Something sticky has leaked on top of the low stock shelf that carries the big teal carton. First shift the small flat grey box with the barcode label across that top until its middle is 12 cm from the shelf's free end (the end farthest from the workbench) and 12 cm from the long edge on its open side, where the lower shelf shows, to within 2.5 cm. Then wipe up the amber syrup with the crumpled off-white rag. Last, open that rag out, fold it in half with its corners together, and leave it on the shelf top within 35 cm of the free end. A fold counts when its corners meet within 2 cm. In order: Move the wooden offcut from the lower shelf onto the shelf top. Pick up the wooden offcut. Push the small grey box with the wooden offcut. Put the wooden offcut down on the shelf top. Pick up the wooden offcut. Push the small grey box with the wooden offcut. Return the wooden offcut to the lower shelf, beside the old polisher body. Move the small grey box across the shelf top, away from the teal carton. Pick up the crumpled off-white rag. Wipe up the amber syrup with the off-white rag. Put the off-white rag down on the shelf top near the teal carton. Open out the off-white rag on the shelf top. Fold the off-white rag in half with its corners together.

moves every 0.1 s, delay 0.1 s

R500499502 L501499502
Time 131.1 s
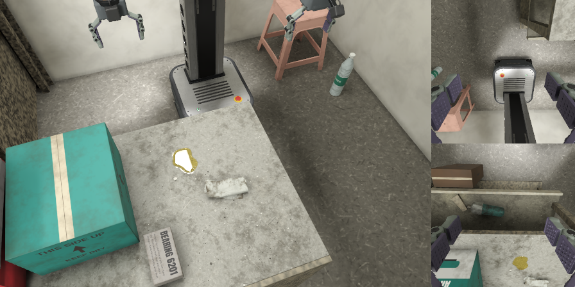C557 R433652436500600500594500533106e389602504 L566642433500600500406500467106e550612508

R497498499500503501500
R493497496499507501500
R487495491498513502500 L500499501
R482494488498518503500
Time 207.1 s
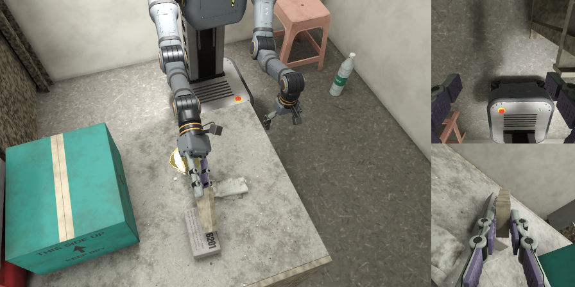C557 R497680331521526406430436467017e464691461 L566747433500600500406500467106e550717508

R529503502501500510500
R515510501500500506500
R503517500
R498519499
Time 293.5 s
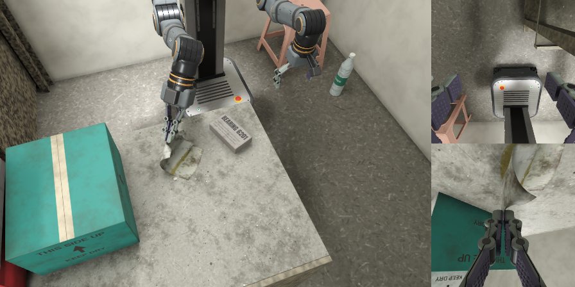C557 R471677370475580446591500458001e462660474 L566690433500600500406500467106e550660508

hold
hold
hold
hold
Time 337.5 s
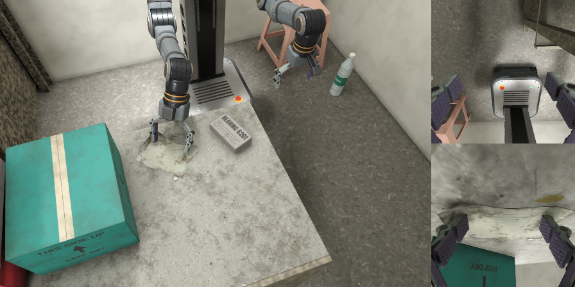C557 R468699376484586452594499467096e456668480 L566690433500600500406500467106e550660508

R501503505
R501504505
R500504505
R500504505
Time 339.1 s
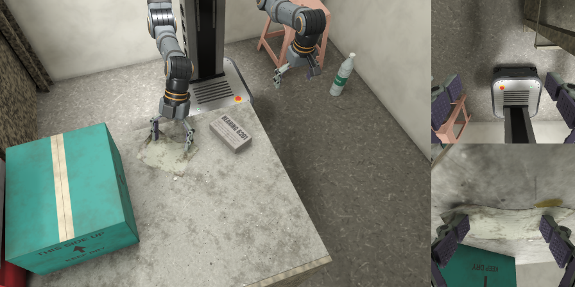C557 R468699378484586452594499467096e455670481 L566690433500600500406500467106e550660508

R500504504
hold
R501504505
hold
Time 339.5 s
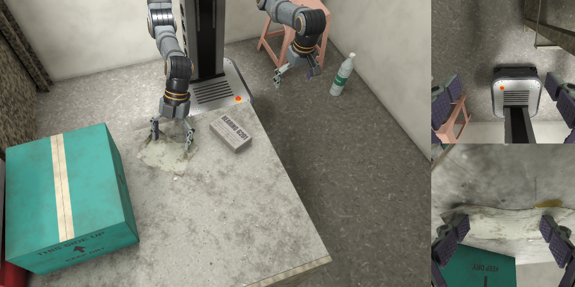C557 R468699378484586452594499467096e455670481 L566690433500600500406500467106e550660508

hold
R501504504
hold
R501503504
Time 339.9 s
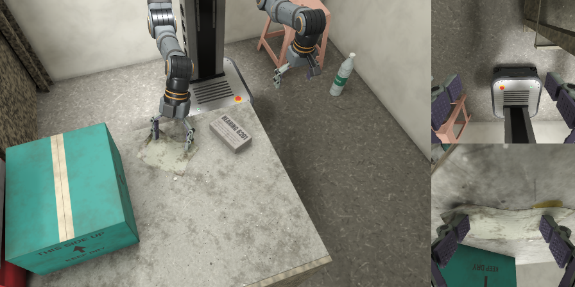C557 R468699379484586452594499467096e455670482 L566690433500600500406500467106e550660508

R501504504
R501504504
R501504504
R501503504
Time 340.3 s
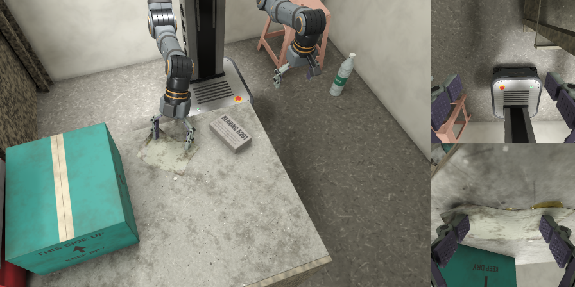C557 R469699379484586452594499467096e455670482 L566690433500600500406500467106e550660508

R501503504
R501504504
R501504504
R501504504
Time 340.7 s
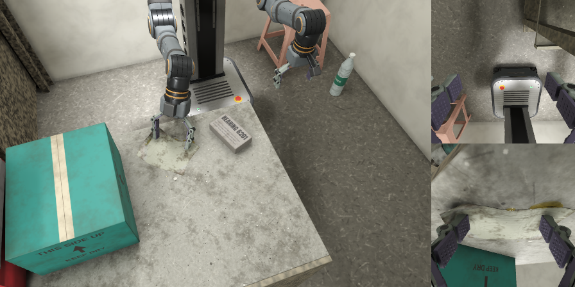C557 R469699379484586452594499467096e455670482 L566690433500600500406500467106e550660508

R501503504
R501504504
R501504504
R501504505
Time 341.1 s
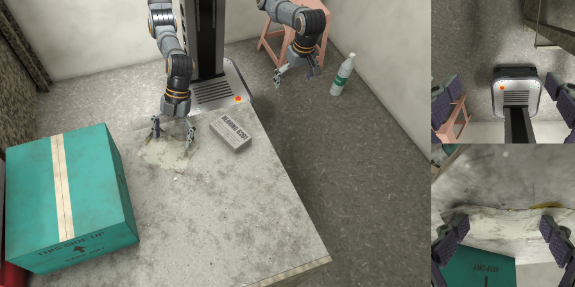C557 R469699380484586452594499467096e456671483 L566690433500600500406500467106e550660508

hold
hold
R501503504
R501504504
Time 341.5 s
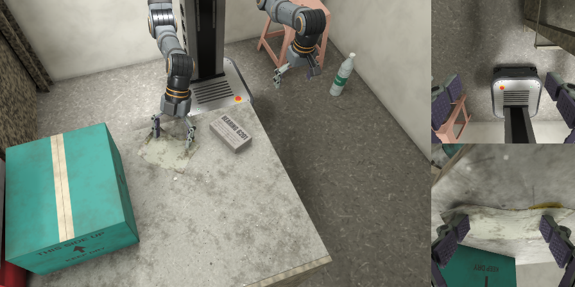C557 R469699380484586452594499467096e455671483 L566690433500600500406500467106e550660508

R502504504
R501504504
R501504505
hold
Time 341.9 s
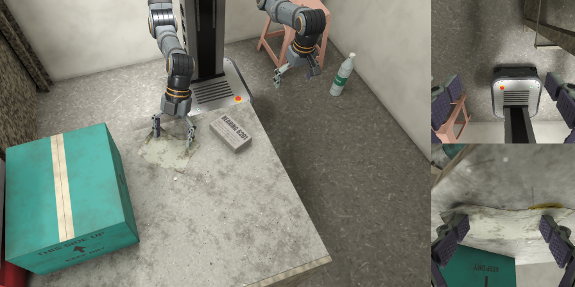C557 R469699381484586452594499467096e456671483 L566690433500600500406500467106e550660508

R501504504
R501504504
R502504504
hold
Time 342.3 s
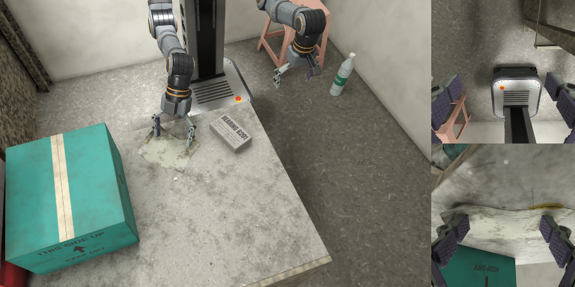C557 R469699381484586452594499467096e456672484 L566690433500600500406500467106e550660508

R502504504
R501504504
R501504505
hold
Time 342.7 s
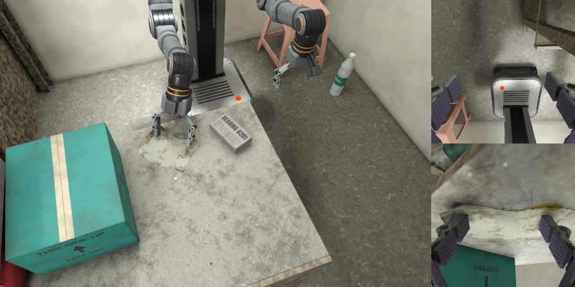C557 R469699382484586452594499467096e456672484 L566690433500600500406500467106e550660508

R501503504
R501503504
R502504504
hold
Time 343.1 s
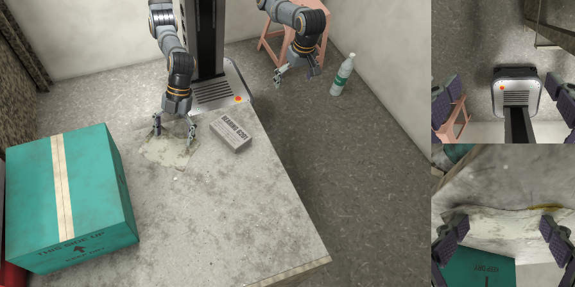C557 R470699382484586452594499467096e456672484 L566690433500600500406500467106e550660508

R501504504
R501503504
hold
hold
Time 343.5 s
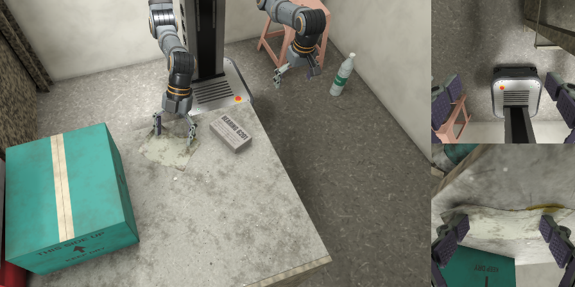C557 R470699383484586452594499467096e456672485 L566690433500600500406500467106e550660508

hold
hold
hold
hold
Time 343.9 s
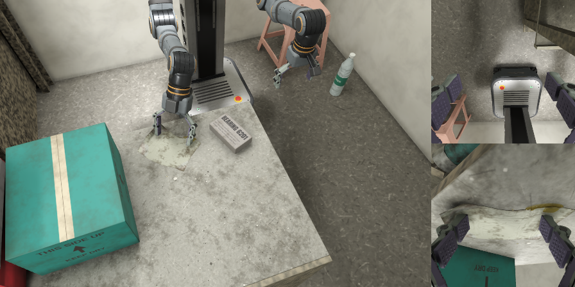C557 R470699383484586452594499467096e456672485 L566690433500600500406500467106e550660508

hold
hold
hold
hold
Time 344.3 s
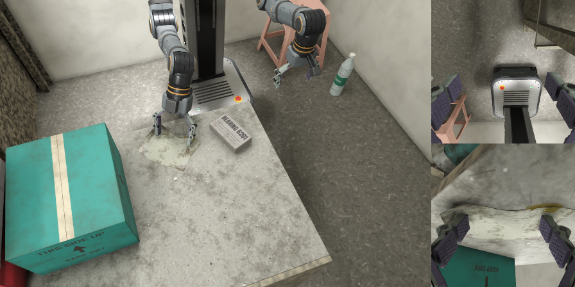C557 R470699383484586452594499467096e456672485 L566690433500600500406500467106e550660508

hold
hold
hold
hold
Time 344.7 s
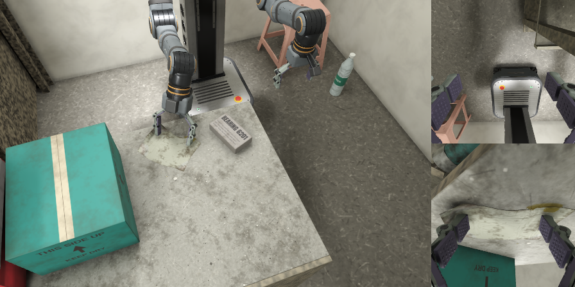C557 R470699383484586452594499467096e456672485 L566690433500600500406500467106e550660508

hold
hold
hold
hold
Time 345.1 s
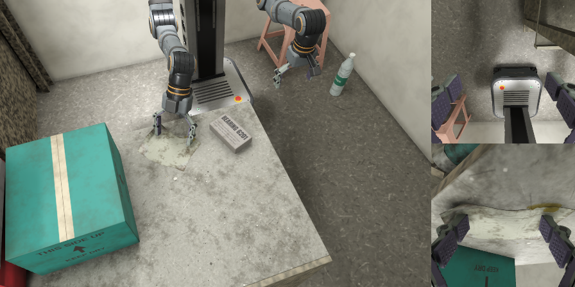C557 R470699383484586452594499467096e456672485 L566690433500600500406500467106e550660508

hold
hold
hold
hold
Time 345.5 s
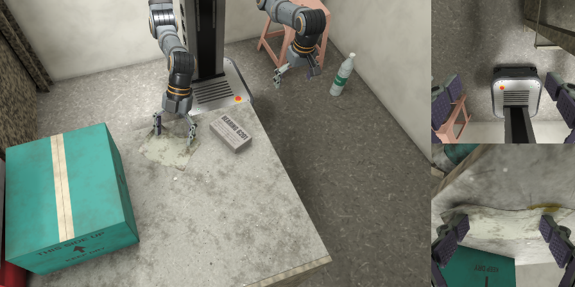C557 R470699383484586452594499467096e456672485 L566690433500600500406500467106e550660508

R501503503
hold
R502504503
R502503503
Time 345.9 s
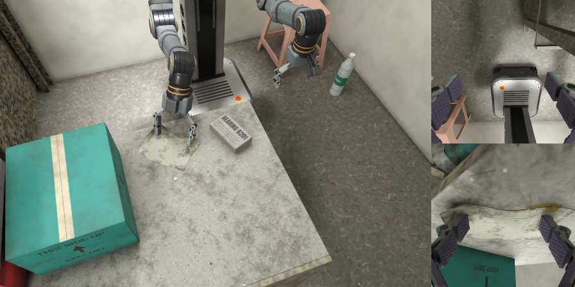C557 R470699383484586452594499467096e456672485 L566690433500600500406500467106e550660508

hold
hold
R501503503
hold
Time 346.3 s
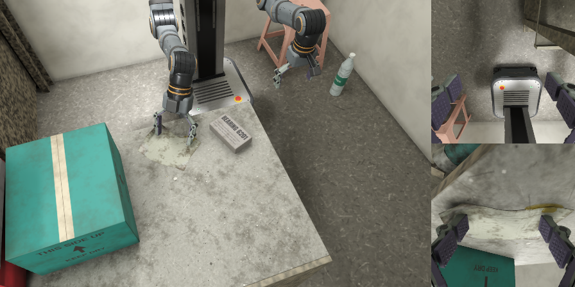C557 R470699383484586452594500467096e456673485 L566690433500600500406500467106e550660508

R502503504
hold
hold
hold
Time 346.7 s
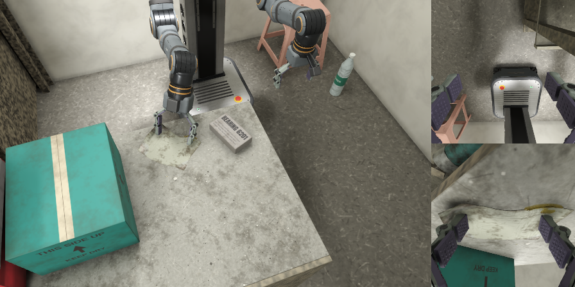C557 R470699383484586452594500467096e456673485 L566690433500600500406500467106e550660508

R502503503
hold
hold
R502503503
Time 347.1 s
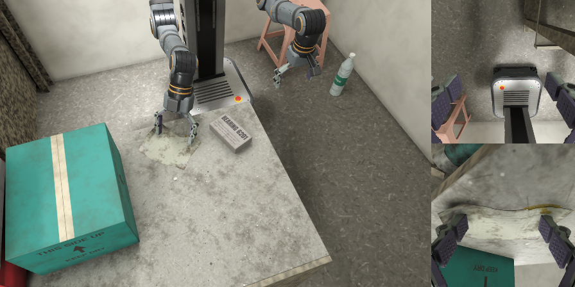C557 R471699383483586452594500467096e457673485 L566690433500600500406500467106e550660508

hold
hold
R502503503
hold
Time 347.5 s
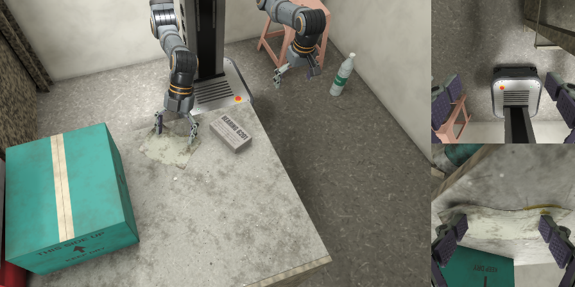C557 R471699384483586452594500467096e457673485 L566690433500600500406500467106e550660508

hold
R502503503
hold
R502503503
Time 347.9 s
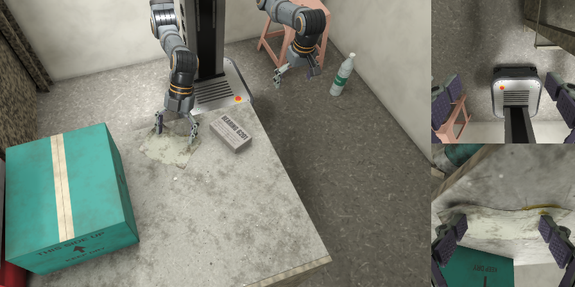C557 R471699384483586452594500467096e457673485 L566690433500600500406500467106e550660508

R502503503
hold
R503503503
hold
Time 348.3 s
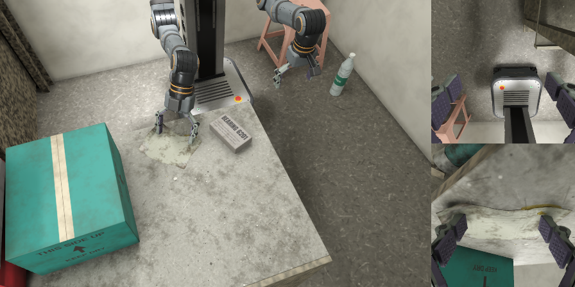C557 R471699384483586452594500467096e457673486 L566690433500600500406500467106e550660508

R503503504
hold
hold
hold
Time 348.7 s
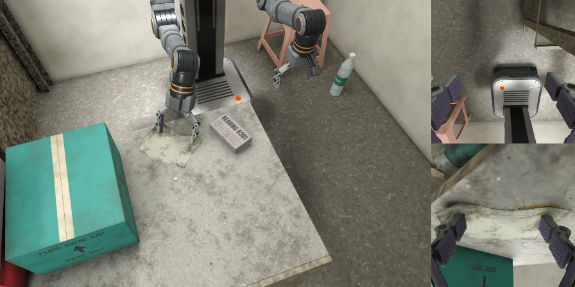C557 R472699384483586452594500467096e458673486 L566690433500600500406500467106e550660508

R502503503
hold
hold
R502503503
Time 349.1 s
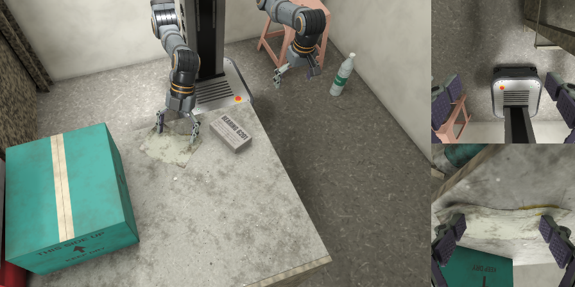C557 R472699384483586452594500467096e458673486 L566690433500600500406500467106e550660508

hold
R502503503
R502503503
hold
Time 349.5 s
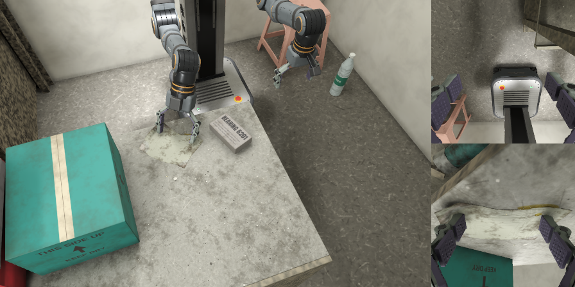C557 R472699385483586452594500467096e458673486 L566690433500600500406500467106e550660508

R503503503
hold
hold
R502503503
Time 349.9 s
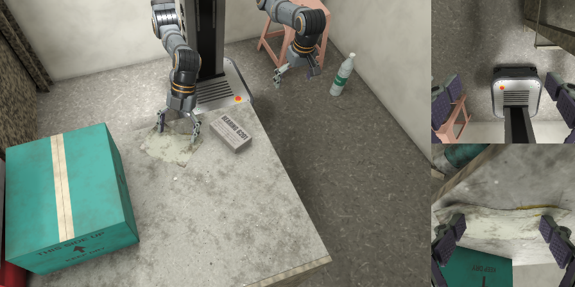C557 R473699385483586452594500467097e458673486 L566690433500600500406500467106e550660508

hold
hold
hold
hold
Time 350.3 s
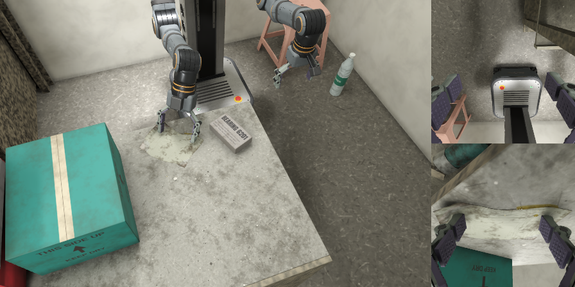C557 R473699385483586452594500467097e458673486 L566690433500600500406500467106e550660508

hold
hold
hold
hold
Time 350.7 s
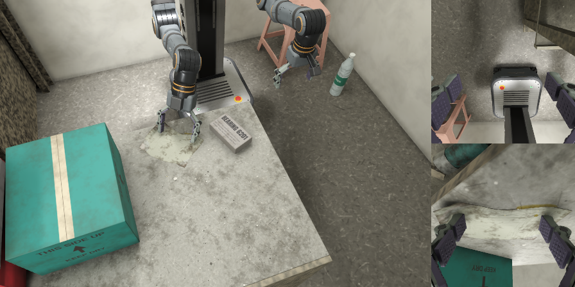C557 R473699385483586452594500467097e458673486 L566690433500600500406500467106e550660508

hold
R502503502
hold
hold
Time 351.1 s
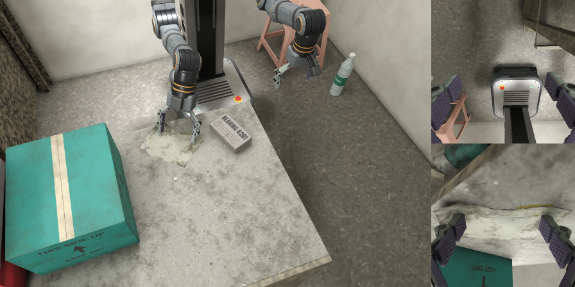C557 R473699385483586452594500467097e458673486 L566690433500600500406500467106e550660508

R502502502
hold
R502503502
R502503502
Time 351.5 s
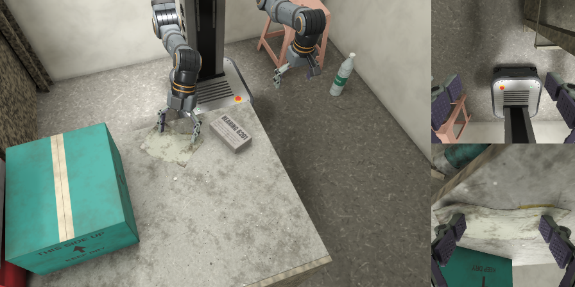C557 R473699385483586453594500467096e459673486 L566690433500600500406500467106e550660508

hold
hold
R502503502
hold
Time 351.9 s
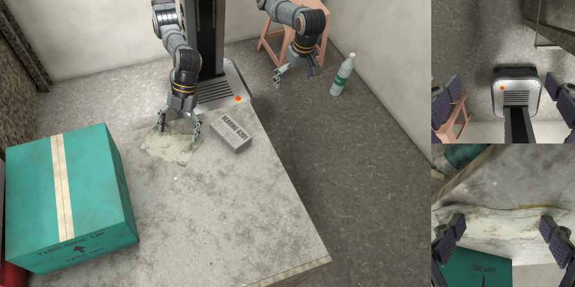C557 R473699385483586453594500467097e459673486 L566690433500600500406500467106e550660508

R503503502
hold
hold
hold
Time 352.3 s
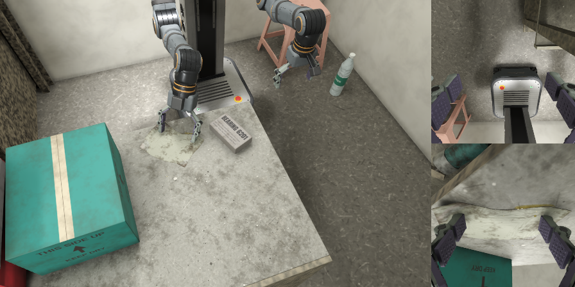C557 R473699385483586453594500467097e459673487 L566690433500600500406500467106e550660508

R502502502
hold
R503503502
hold
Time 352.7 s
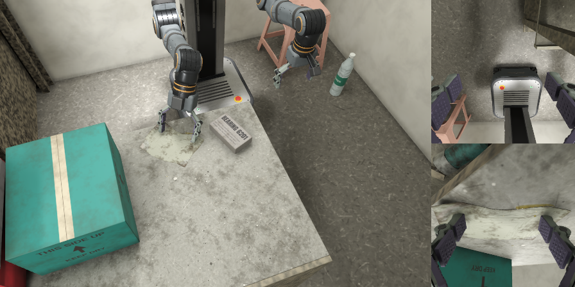C557 R473699385483586453594500467096e459673487 L566690433500600500406500467106e550660508

hold
hold
R502503502
hold
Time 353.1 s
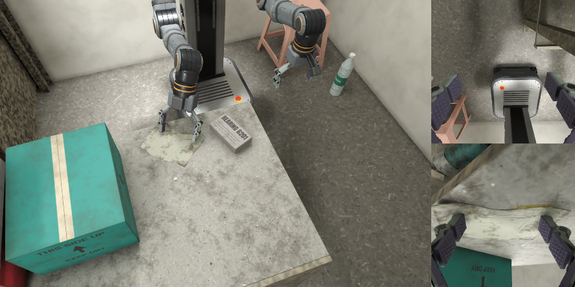C557 R474699385483586453594500467097e459673487 L566690433500600500406500467106e550660508

R503503502
hold
hold
hold
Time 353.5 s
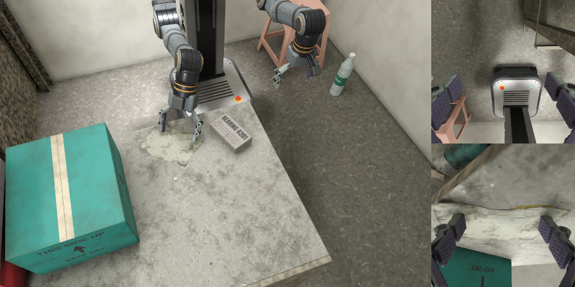C557 R474699385483586453594501467097e459673487 L566690433500600500406500467106e550660508

hold
R503503502
hold
hold
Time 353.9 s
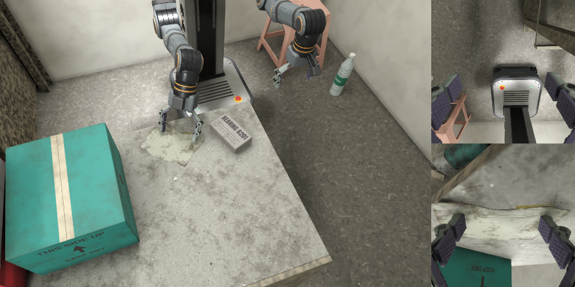C557 R474699386483586453594501467097e459673487 L566690433500600500406500467106e550660508

hold
hold
R503502502
hold
